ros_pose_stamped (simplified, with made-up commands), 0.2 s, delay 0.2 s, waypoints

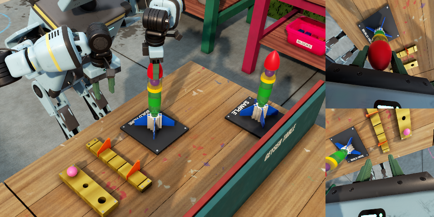R 461 -271 322, 0 0 -100, -23 -97 0, 44. L 502 -51 303, 0 0 -100, 69 -73 0, 55. Base. Camera 1185 -928 1105, -44 60 -66, 80 61 2
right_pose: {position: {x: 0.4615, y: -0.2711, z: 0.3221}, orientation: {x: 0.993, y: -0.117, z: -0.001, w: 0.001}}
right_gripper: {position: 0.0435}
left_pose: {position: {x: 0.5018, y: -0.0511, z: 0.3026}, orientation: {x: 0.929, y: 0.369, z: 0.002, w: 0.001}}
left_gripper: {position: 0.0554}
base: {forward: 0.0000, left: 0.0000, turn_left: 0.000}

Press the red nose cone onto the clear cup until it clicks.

right_pose: {position: {x: 0.4615, y: -0.2700, z: 0.3217}, orientation: {x: 0.993, y: -0.116, z: -0.001, w: -0.003}}
left_pose: {position: {x: 0.5029, y: -0.0502, z: 0.2989}, orientation: {x: 0.929, y: 0.369, z: 0.005, w: 0.002}}
left_gripper: {position: 0.0705}
base: {forward: 0.0001, left: -0.0004, turn_left: 0.000}
